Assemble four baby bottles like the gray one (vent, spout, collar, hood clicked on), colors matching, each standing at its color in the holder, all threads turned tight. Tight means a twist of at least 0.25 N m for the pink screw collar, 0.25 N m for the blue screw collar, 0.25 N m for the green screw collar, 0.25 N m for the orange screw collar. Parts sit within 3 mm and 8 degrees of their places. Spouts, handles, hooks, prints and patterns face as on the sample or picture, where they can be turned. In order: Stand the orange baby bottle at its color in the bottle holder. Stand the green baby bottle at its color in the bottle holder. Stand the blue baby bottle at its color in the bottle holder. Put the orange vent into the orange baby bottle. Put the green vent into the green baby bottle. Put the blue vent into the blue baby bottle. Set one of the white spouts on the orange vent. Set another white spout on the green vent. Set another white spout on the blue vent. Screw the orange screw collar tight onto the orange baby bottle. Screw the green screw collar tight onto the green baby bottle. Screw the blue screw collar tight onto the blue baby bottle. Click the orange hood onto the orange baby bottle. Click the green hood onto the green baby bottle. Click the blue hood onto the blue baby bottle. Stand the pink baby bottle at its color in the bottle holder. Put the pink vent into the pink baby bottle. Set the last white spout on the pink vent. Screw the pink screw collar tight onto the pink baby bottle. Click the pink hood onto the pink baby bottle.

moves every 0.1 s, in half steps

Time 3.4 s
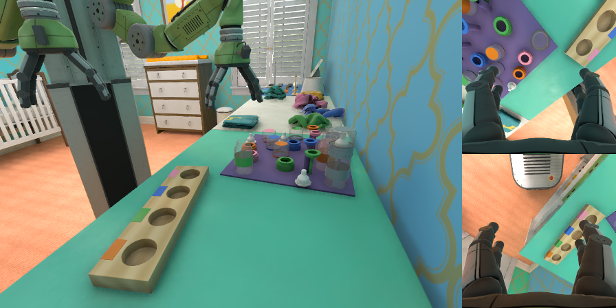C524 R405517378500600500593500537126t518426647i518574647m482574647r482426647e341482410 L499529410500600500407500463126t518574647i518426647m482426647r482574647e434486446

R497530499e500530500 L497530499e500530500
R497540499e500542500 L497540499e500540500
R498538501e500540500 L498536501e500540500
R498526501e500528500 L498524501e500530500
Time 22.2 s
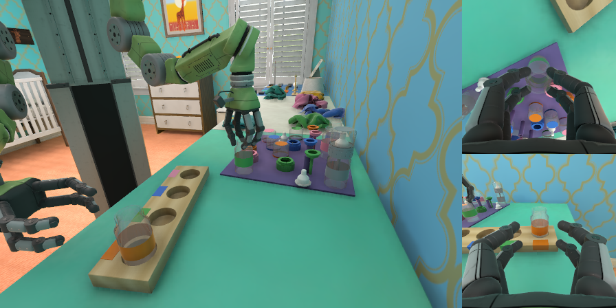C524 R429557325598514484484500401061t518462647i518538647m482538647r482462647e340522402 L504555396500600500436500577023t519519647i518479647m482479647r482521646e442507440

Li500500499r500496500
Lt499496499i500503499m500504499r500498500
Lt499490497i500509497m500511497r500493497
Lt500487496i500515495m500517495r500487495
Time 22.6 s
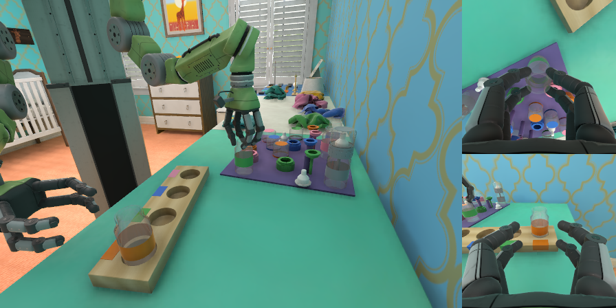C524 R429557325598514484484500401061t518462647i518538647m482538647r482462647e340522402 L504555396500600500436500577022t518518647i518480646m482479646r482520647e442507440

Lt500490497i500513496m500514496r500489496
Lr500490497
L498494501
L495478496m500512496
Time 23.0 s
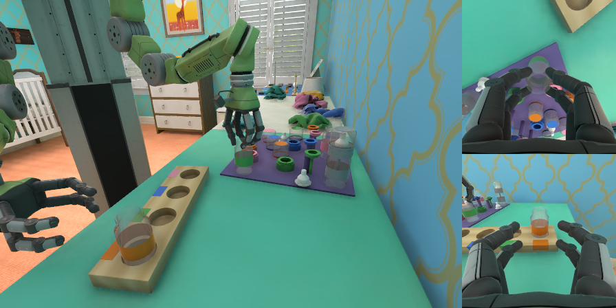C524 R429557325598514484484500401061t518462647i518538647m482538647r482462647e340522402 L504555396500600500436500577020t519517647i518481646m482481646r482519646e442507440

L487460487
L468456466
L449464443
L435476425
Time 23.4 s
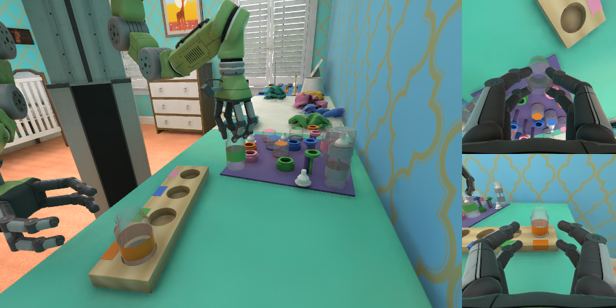C524 R429557325598514484484500401061t518462647i518538647m482538647r482462647e340522402 L497547387500600500436500577020t519517647i518481646m482481646r482519646e441503438

L430486421500500500500
L429492420t499490497i500513496m500514496r500488496
L429494420t499488496i500515495m500515495r500486495e495494470
L431494419t499487495i500516494m500517494r500485494e496496464
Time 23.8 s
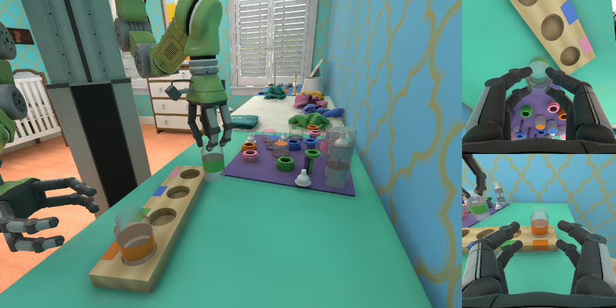C524 R429557324598514484484500401061t518462647i518538647m482538647r482462647e340522402 L482545370501600501436500577020t519517647i518481646m482481646r482519646e439500433

L431496419e496492460
L431496419e496488457
L429496420r500486495e494488454
L432496425e493488452
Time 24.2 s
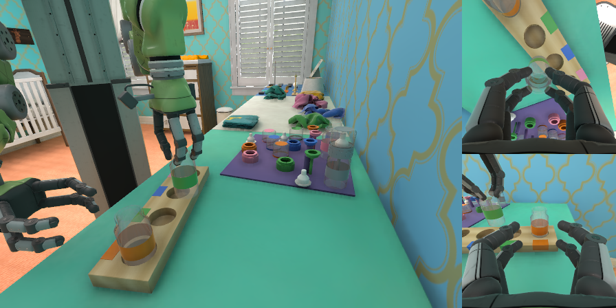C524 R429557324598514484484500401061t518462647i518538647m482538647r482462647e339522402 L467545353500600501436500577019t519517647i518481646m482481646r482518646e438498424

L438496430e493488452
L452498445e494490461
L466498462e496494472
L484498482
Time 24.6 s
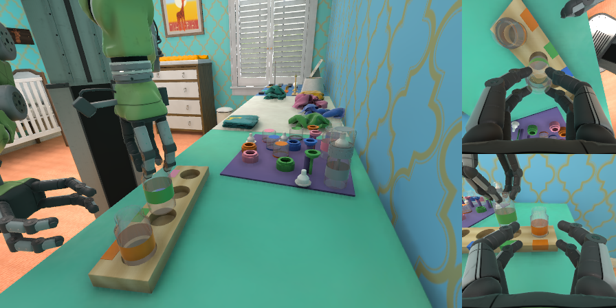C524 R429557324598514484484500401061t518462647i518538647m482538647r482462647e339522402 L458545342500600501436500577019t519517647i518481646m482481646r482518646e437496415

hold
hold
hold
hold
hold
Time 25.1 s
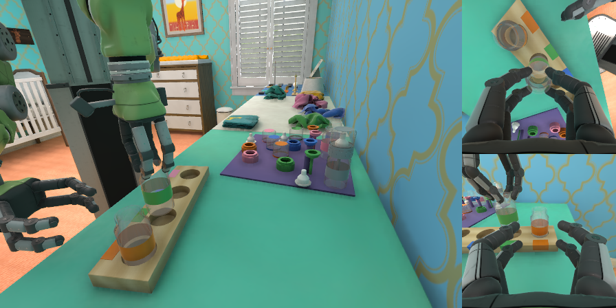C524 R429557325598514484484500401061t518462647i518538647m482538647r482462647e339523402 L458545342500600500436500577019t519517647i518481646m482481646r482518646e437496415

Re503486493 L499504503497500499500
L499510503
L499522503
R499502503 L499532503
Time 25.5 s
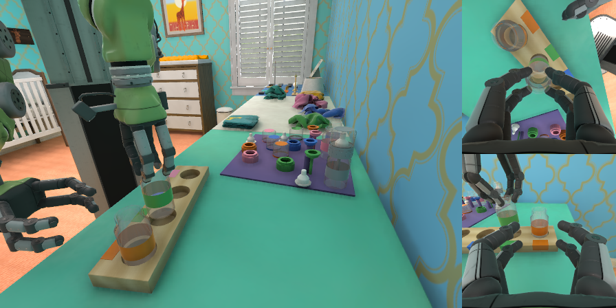C524 R429557324598514484484500401061t518462647i518538647m482538647r482462647e340521401 L458546342500600499436501577019t519517647i518481646m482481646r482518646e436497416

L499530503
L499528503
L498522501
L498516501
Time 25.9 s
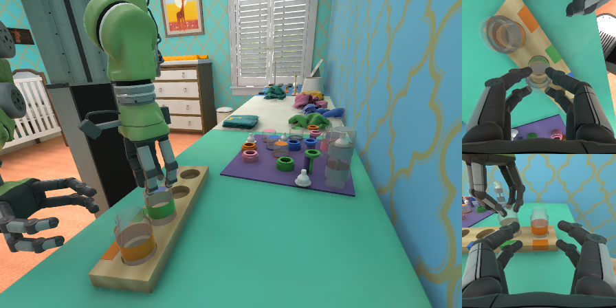C524 R429557324598514484484500401061t518462647i518538647m482538647r482462647e340521401 L458554342500600499436501577019t519517647i518481646m482481646r482518646e436499416

hold
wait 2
Lt500491497i500513496m500513496r500489497
L498496501t500497499i500504499m500504499r500496499
Lt500501500i500499500m500499500r500501500
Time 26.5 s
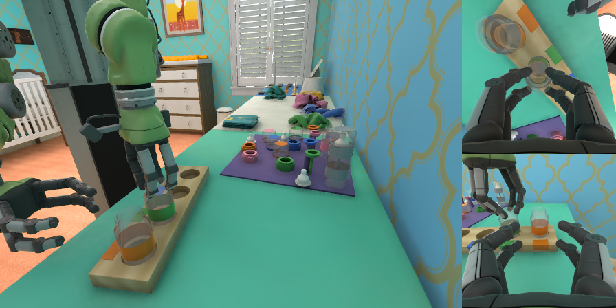C524 R429557324598514484484500401061t518462647i518538647m482538647r482462647e340521401 L458555342500600499436501577020t519517647i518481647m482480647r482519646e436500417

L499496503t500501500i500499500m500499500
Lt500502500i500498500m500498500r500502500
Lt500502500i500498500m500498500r500502500
Lt499507500i500495500m500495500r500506500
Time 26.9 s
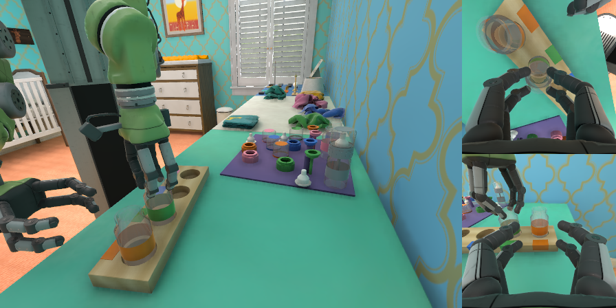C524 R429557324598514484484500401061t518462647i518538647m482538647r482462647e340521401 L458554342500600499436501577025t519520647i518478647m482478647r482521646e436499417

Lt499509499i500492499m500492499r500509500
Lt499507499i500494499m500494499r500506500
Li500497500m500498500r500502501
L501494502
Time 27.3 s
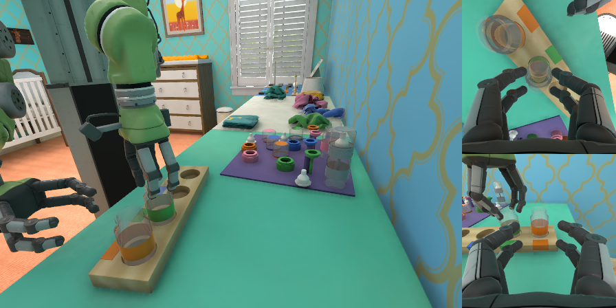C524 R429557324598514484484500401061t518462647i518538647m482538647r482462647e340521401 L458554342500600499436501577040t518528646i518472646m482471646r482528646e436499417

L502476503r500499500
L510458508
L533454526499498498500
L560460545500496496500
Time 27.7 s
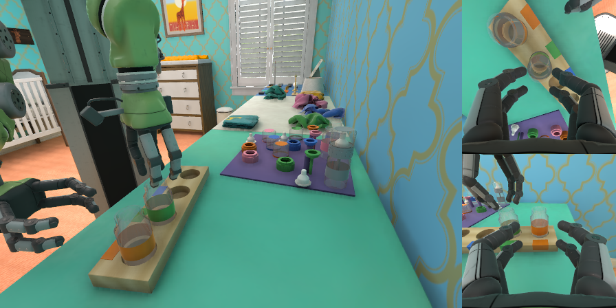C524 R429557324598514484484500401061t518462647i518538647m482538647r482462647e340521401 L461547344501600499435502576040t518528646i518472647m482472647r482527646e437497418

L579478559500496496500
L587492565500496496500
L590502566500496496500
Re501498497 L592500564500494496500e521516522
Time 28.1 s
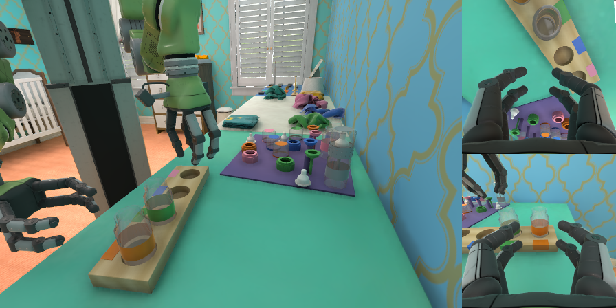C524 R429557325598514484484500401061t518462647i518538647m482538647r482462647e340521401 L479545357504600498433504574040t518528646i518472647m482472647r482527646e440498425

L590500566500494496500
L590500566501496494500
L587502565501496494500
L589500564500494496500
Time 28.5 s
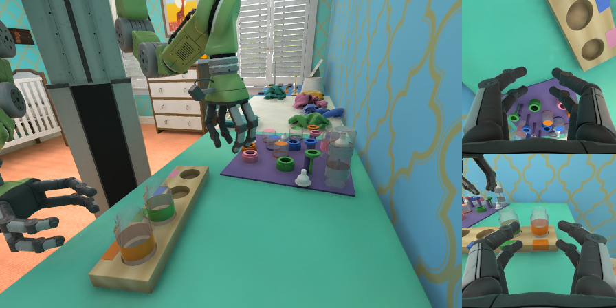C524 R429557325598514484484500401061t518462647i518538647m482538647r482462647e340521401 L498545370506600498431506572040t518528646i518472647m482472647r482527646e445500429

L589500564498494494500
L590500566500496493500
L588500567501496494500
L587500565500496496500
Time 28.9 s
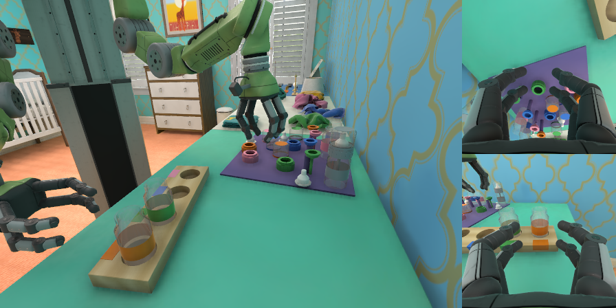C524 R429557325598514484484500401061t518462647i518538647m482538647r482462647e340521401 L515546382509600497429508570040t518528646i518472647m482472647r482527646e452500431

L589500564498494494500
Re502498499 L589498564500494493500e546504508
L589498564500496493500
L589498564500496493500
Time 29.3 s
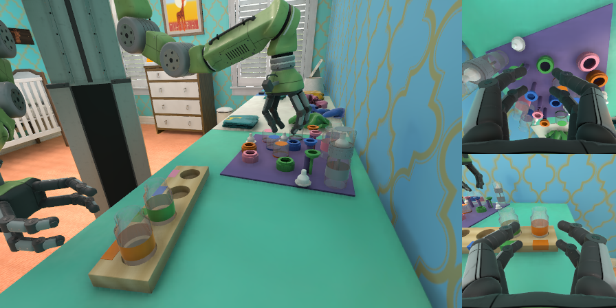C524 R429557325598514484484500401061t518462647i518538647m482538647r482462647e340520401 L537546397512599497426511567040t518528646i518472647m482472647r482527646e462500433

L587500565500494496500
L587498565500494496500
L589498564500496493500
L589498564500496493500
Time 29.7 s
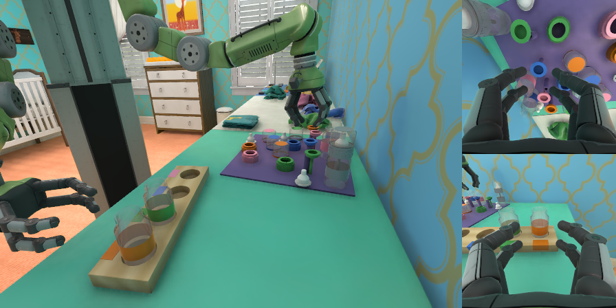C524 R429557325598514484484500401061t518462647i518538647m482538647r482462647e340520401 L556546411515599497424513564040t518528646i518472647m482472647r482527646e474496436

L588498562500496493500
L588498562498494494500
L584498560498494494500
L577498557500496493500
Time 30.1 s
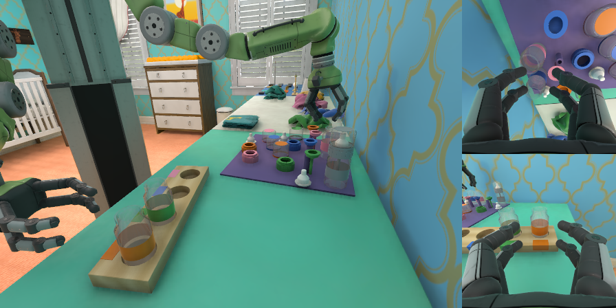C524 R429557325598514484484500401061t518462647i518538647m482538647r482462647e340520401 L575547424518598497422516561040t518528646i518472647m482472647r482527646e487489440

L562498544501498494500
L541496531500498496500
L520496513
hold
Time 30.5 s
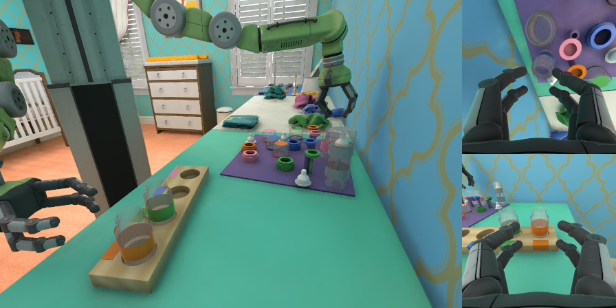C524 R429557325598514484484500401061t518462647i518538647m482538647r482462647e340520401 L585547431520598497422518560040t518528646i518472647m482472647r482527646e495482442

hold
hold
hold
hold
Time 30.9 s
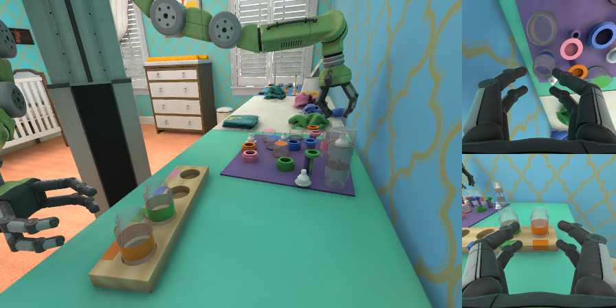C524 R429557325598514484484500401061t518462647i518538647m482538647r482462647e340520401 L585547431521598497422518560040t518528646i518472647m482472647r482527646e495482442

L497512502
L497524502
L497528502
L498524501t500498500i500503500m500503500r500498500
